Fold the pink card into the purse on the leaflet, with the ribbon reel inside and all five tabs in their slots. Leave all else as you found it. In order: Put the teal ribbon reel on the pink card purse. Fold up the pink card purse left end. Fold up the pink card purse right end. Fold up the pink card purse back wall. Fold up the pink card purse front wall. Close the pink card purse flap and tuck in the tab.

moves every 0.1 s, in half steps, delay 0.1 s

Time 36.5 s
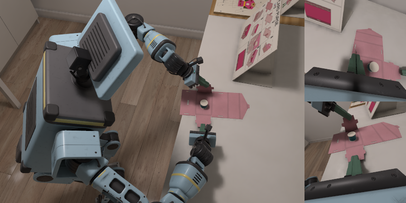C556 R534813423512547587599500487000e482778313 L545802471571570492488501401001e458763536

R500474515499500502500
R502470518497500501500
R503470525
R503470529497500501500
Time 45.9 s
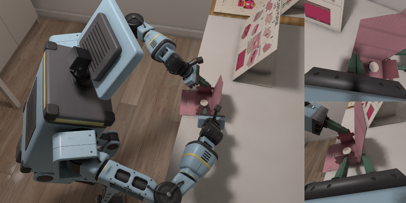C556 R543805437511553584599500486040e492772328 L545802470571570491487500401000e458763536

hold
hold
R496500500
R491500501
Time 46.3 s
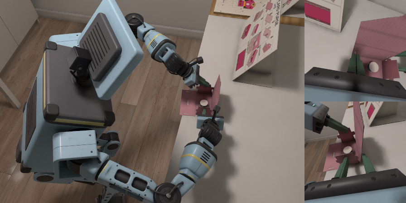C556 R543805437511553584599501487040e492772327 L545802470571570491487500401000e458763536

R491502501
R491502501
R488500502
R488500502
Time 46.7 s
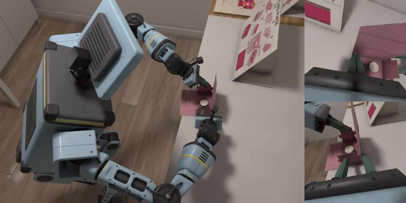C556 R541806437511553584599501487040e492772326 L545802470571570491487500401000e458763536

R490500503
R492500503
R493500502
R493502502
